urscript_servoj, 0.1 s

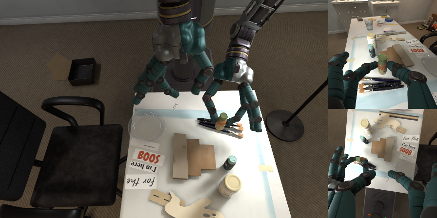R joints 7 44 23 105 116 -35 -36, 753 -40 271, 28 11 -95, 12 -99 -8, 41, tips 0 -38 232, 37 163 208, 0 31 234, -37 163 208. L joints 12 63 0 119 -15 -58 65, 784 113 124, 83 -24 -51, -28 -96 -1, 26, tips 0 29 231, 37 -125 232, 0 -25 233, -37 -125 232. Torso joints 181. Camera 1168 -70 808, -53 -6 -84, -2 100 -6
servoj([0.1136, 0.7761, 0.4070, 1.8259, 2.0180, -0.6160, -0.6209]) # right
rq_move(203) # right
set_thumb([0.000, -0.038, 0.232]) # right
set_index([0.037, 0.163, 0.208]) # right
set_middle([0.000, 0.031, 0.234]) # right
set_ring([-0.037, 0.163, 0.208]) # right
servoj([0.2099, 1.0953, 0.0060, 2.0832, -0.2615, -1.0177, 1.1353]) # left
rq_move(222) # left
set_thumb([0.000, 0.029, 0.231]) # left
set_index([0.037, -0.125, 0.232]) # left
set_middle([0.000, -0.025, 0.233]) # left
set_ring([-0.037, -0.125, 0.232]) # left
set_torso([0.181])

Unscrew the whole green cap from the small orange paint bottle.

servoj([0.1085, 0.8893, 0.4992, 1.6648, 2.1913, -0.8115, -0.7701]) # right
rq_move(197) # right
set_index([0.037, 0.165, 0.207]) # right
set_middle([0.000, 0.036, 0.235]) # right
set_ring([-0.037, 0.165, 0.207]) # right
servoj([0.2230, 1.0872, 0.0014, 2.1445, -0.3621, -1.0354, 1.1263]) # left
rq_move(240) # left
set_thumb([0.000, 0.009, 0.224]) # left
set_middle([0.000, 0.004, 0.221]) # left
